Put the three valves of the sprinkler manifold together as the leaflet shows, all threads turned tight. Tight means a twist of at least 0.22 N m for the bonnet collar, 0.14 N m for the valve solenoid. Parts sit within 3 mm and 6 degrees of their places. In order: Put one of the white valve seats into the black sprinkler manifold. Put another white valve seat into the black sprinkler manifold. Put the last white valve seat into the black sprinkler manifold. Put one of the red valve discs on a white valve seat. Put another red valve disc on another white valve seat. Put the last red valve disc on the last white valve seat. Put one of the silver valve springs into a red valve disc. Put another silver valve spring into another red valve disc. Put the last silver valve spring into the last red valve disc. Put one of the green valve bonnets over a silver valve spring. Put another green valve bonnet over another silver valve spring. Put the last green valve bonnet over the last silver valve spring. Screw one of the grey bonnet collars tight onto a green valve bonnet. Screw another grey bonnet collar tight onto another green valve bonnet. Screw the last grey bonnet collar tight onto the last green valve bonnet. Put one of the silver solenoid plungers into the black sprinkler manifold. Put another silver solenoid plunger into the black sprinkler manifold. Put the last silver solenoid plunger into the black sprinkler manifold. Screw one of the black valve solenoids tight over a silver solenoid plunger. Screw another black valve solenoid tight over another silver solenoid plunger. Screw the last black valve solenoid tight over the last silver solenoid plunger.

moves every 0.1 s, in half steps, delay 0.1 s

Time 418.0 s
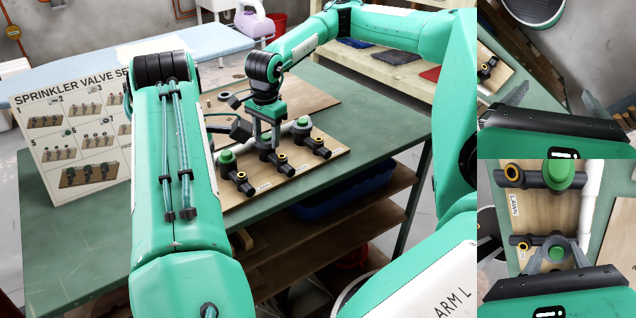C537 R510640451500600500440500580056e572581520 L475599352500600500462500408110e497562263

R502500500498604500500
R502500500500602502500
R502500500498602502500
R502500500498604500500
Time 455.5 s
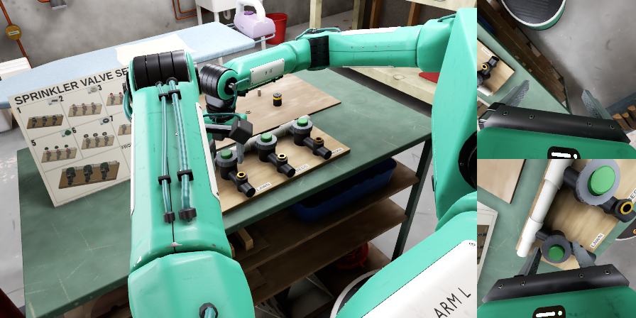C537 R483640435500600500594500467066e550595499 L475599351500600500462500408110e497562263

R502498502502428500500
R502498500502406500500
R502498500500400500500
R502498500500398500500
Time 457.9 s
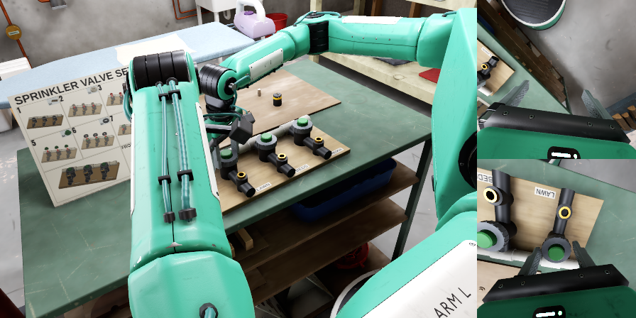C537 R483640435500600500447500415066e549584501 L475599351500600500462500408110e497562263

R502498500500470500500
hold
hold
R504498502500500500482
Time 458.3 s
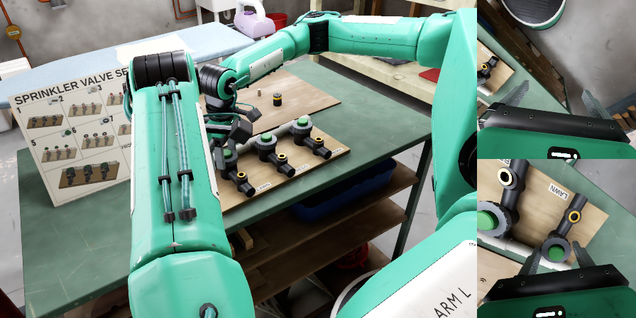C537 R483640435500600500464500407066e549583500 L475599351500600500462500408110e497562263

hold
hold
hold
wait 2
R502498500500522500490
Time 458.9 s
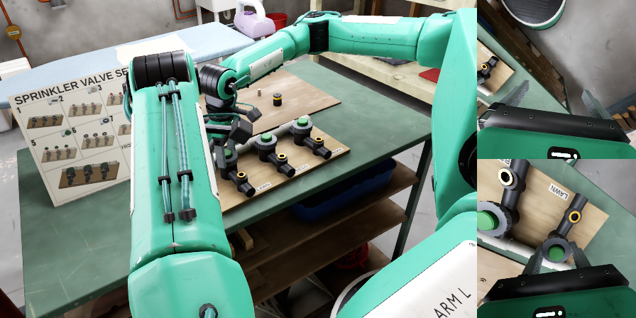C537 R483640435500600500464500407055e549583501 L475599351500600500462500408110e497562263

R502498500500546500500
R502498500500570500500
R502498502500588500500
R502498502500598500500
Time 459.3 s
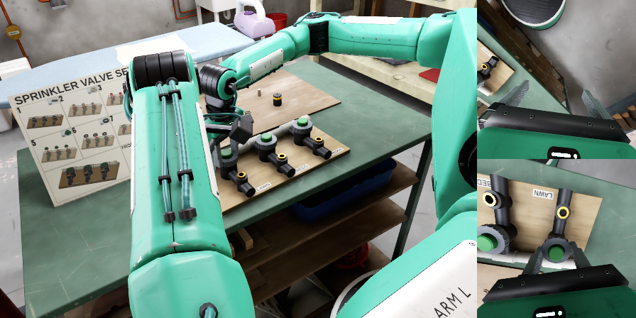C537 R483640435500600500430500429055e549584500 L475599352500600500462500408110e497562263

R502498502500600500500
R502498500498600500500
R502498500498600502500e500502500
R502498500500600502500
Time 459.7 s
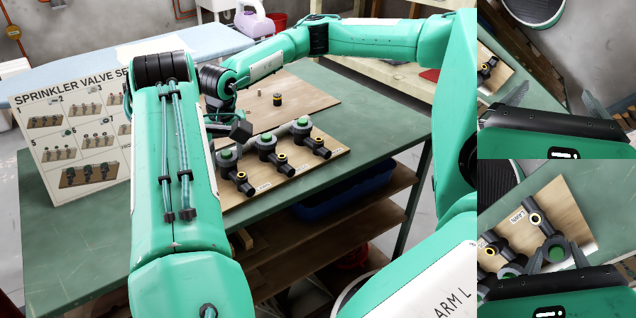C537 R483640435500600500400500496055e549585500 L475599352500600500462500408110e497562263

R502498502500598502500
R502498502500598502500
R502498502500600502500
R502498500498600502500
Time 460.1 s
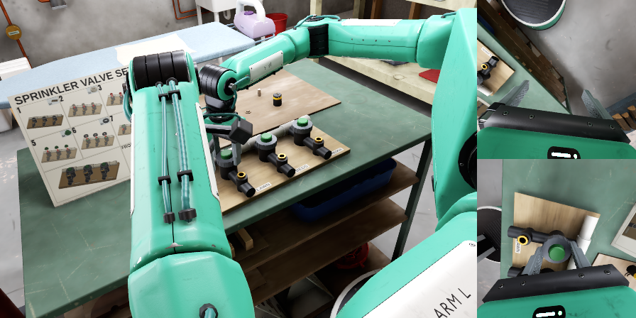C537 R483640435500600500425500566055e549586500 L475599351500600500462500408110e497562263

R502498500498600502500
R502498500500600500500
R502498500500600500500
R502498500498598500500
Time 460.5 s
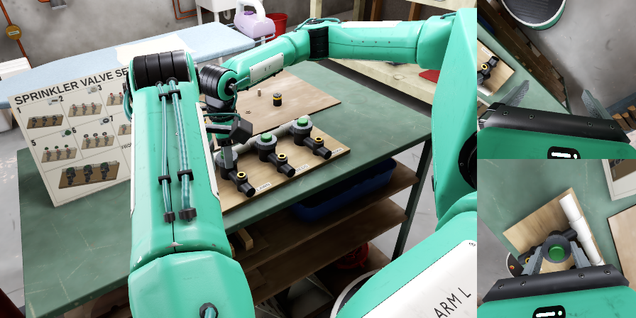C537 R483640435500600500491500600055e549588500 L475599352500600500462500408110e497562263

R502498502498598500500
R502498502498600502500
R502498502498596502500
R502498500498578502500
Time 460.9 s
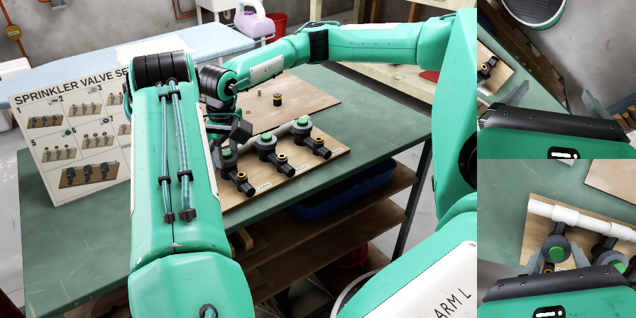C537 R483640435500600501562499579055e550590500 L475599351500600500462500408110e497562263

R502498500498558502500
R502498500498544502500
R502498500498536502500
R502498500498532502500
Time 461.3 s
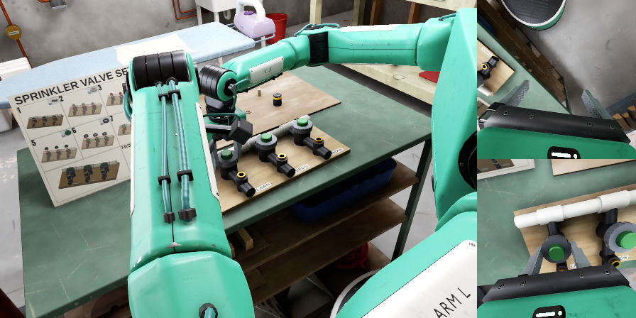C537 R483640435501600501589499546055e549592499 L475599351500600500462500408110e497562263

R502498500498532502500
R502498500498532502500
R502498502498532502500
R502498502500532502500
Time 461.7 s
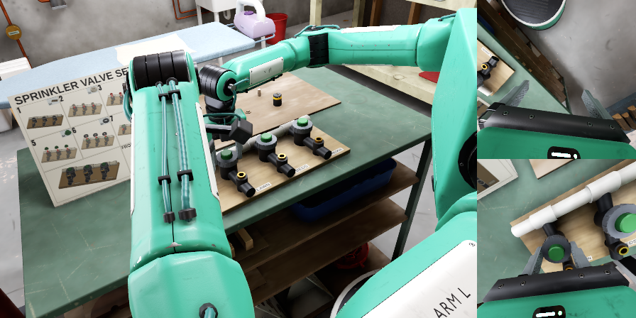C537 R483640435501600500597499523055e550593499 L475599351500600500462500408110e497562263

R502498502500530502500
R502498500500518502500
hold
hold
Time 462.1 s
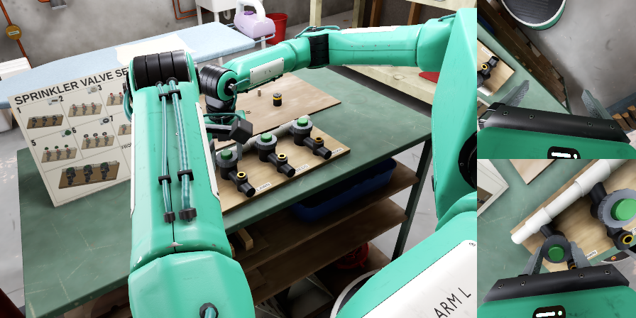C537 R483640435500600500600500507055e550594499 L475599352500600500462500408110e497562263

R502500500500516500500
R502500500500526500500
R502500502500520500500
hold
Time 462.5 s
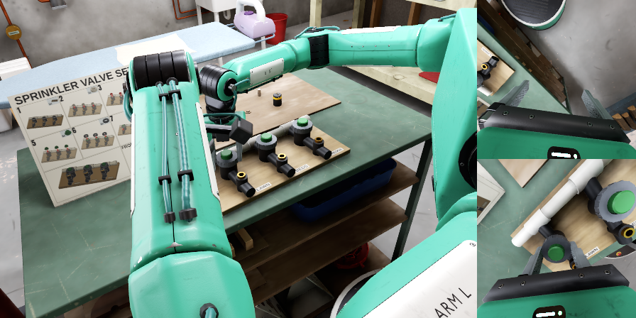C537 R483640435500600500600500497055e550594499 L475599351500600500462500408110e497562263

hold
R502500502500504502516
hold
hold
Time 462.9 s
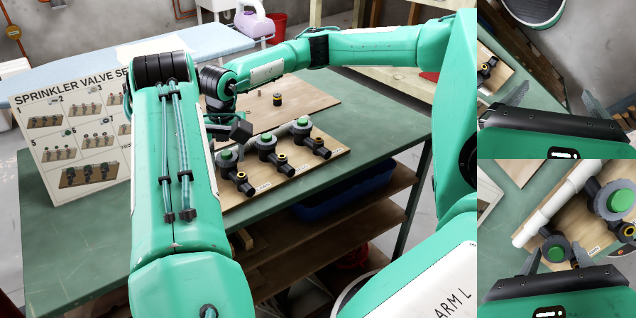C537 R483640435500600500600500495071e550594499 L475599351500600500462500408110e497562263

hold
R504494500
R504484500
R504472502
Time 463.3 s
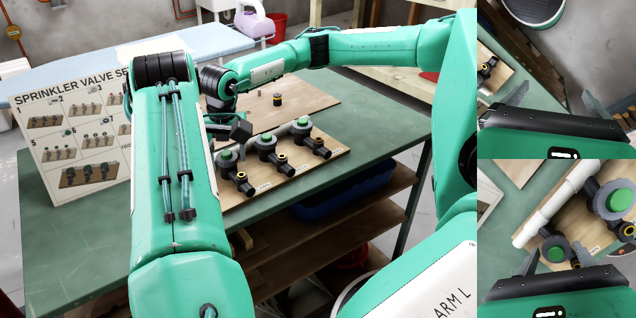C537 R483640435500600500600500494071e550594499 L475599351500600500462500408110e497562263

R504456516
R509448535
R516454560
R522468582498500500493
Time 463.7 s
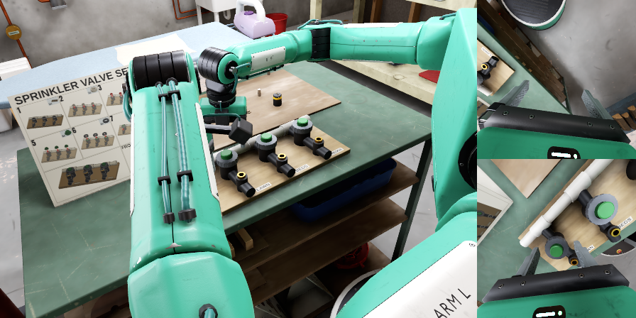C537 R484631440499600501600501494071e551590502 L475599351500600500462500408110e497562263

R525486601
R528504611500500500492
R527512613
R527512613500500500492
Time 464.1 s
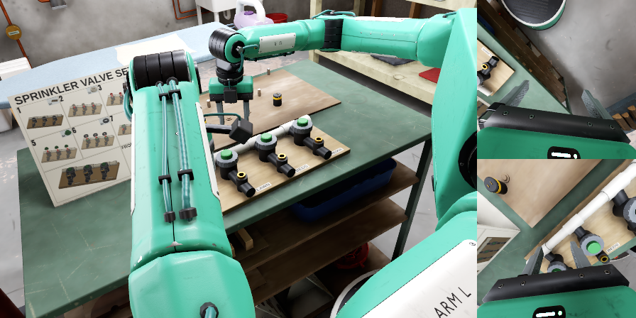C537 R490630466499600500600501494056e568589516 L475599352500600500462500408110e497562263

R527514613
R527516613502500498493e559492536
R527516613
R528514611500500500492
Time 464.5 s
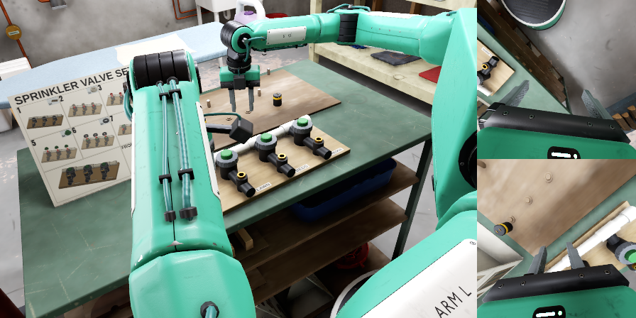C537 R495633488500600500600500494041e579588523 L475599352500600500462500408110e497562263

R528516611
R527516613500500502497
R528516611
R528516611502500500500
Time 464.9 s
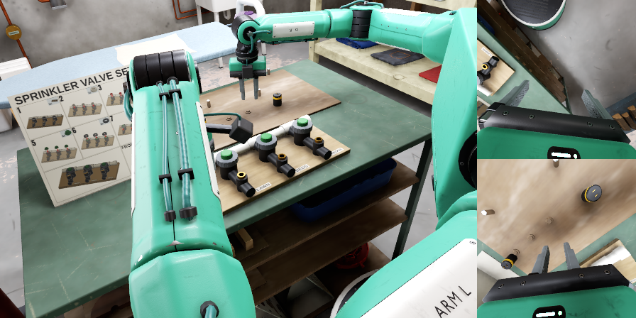C537 R502637516500600499600500494030e594588530 L475599352500600500462500408110e497562263

R526514611
R526514609
R525514599
R522512584
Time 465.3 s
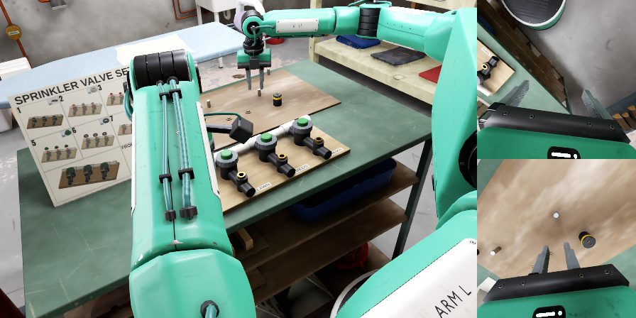C537 R507640537500600499600500494030e599588531 L475599352500600500462500408110e497562263

R514506560
R511502535
R505500515
hold
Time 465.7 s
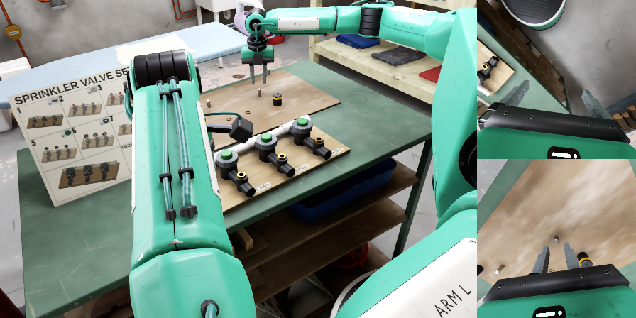C537 R510642548500600500600500494030e602588532 L475599352500600500462500408110e497562263

R502498498
hold
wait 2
R500498496
hold
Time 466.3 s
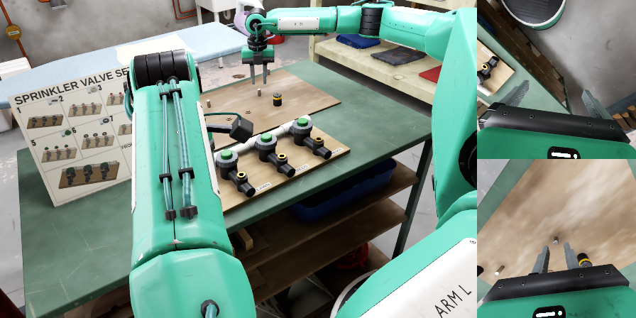C537 R510642549500600500600500494030e602588532 L475599352500600500462500408110e497562263

hold
R500496498
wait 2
R502502498
R502508500
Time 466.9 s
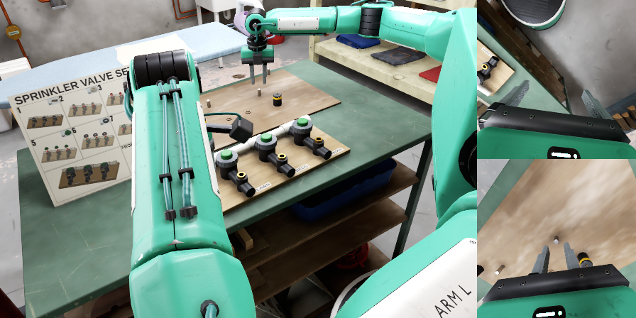C537 R510642548500600500600500494030e602588532 L475599352500600500462500408110e497562263

R502516500
R502524500
R500528500
R500526500
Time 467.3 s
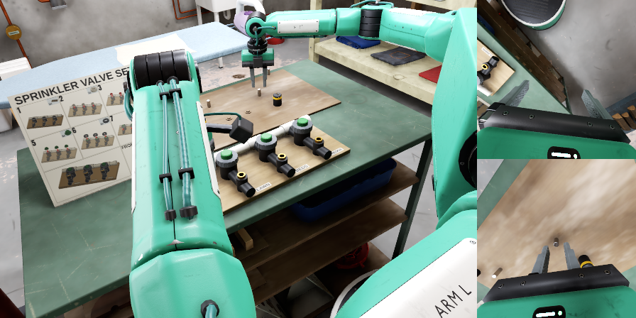C537 R510646548500600500600500494030e602589532 L475599352500600500462500408110e497562263

R502518498
R502510498
hold
hold
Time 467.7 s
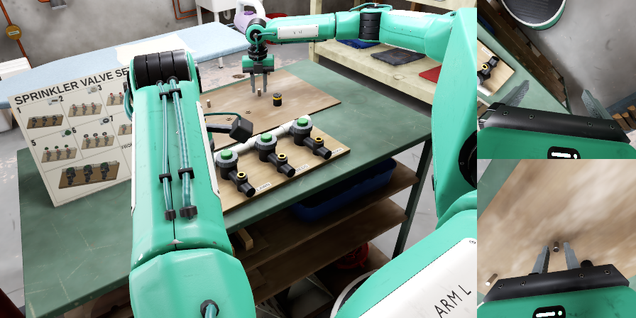C537 R510651549500600500600500494030e601591531 L475599352500600500462500408110e497562263

R502498498500500500477
hold
hold
hold
